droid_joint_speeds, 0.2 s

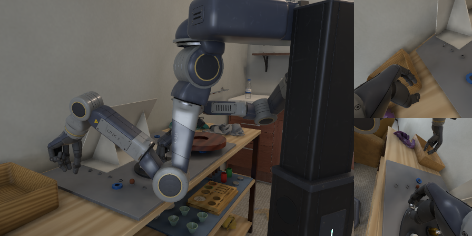R joints 0 53 -79 80 63 -57 -18, 360 180 86, -1 0 -100, -2 100 0, 13, tips 15 32 124, 23 59 125, 6 61 125, -10 42 56, -22 42 51. L joints 87 17 -27 110 22 -90 -16, 313 525 138, 0 -1 -100, -82 -57 1, 25, tips 14 -26 125, 23 -67 126, 7 -67 126, -9 -40 66, -21 -39 59. Torso joints 650. Base. Camera -508 521 455, 90 -39 -20, -39 -92 1

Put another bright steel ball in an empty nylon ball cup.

[0.54, -0.21, -0.07, 0.27, -0.71, 0.03, 0.91, 1.00, 0.000, 0.000, 0.000, 0.000, 0.000, 0.000, 0.000, 0.000, 0.000, 0.000, 0.000, 0.000, 0.000, 0.000, 0.000, 0.01, -0.02, 0.00, -0.02, 0.00, 0.03, -0.02, 0.74, 0.000, 0.000, 0.000, 0.000, 0.000, 0.000, 0.000, 0.000, 0.000, 0.000, 0.000, 0.000, 0.000, 0.000, 0.000, 0.009, 0.000, 0.000, 0.00]
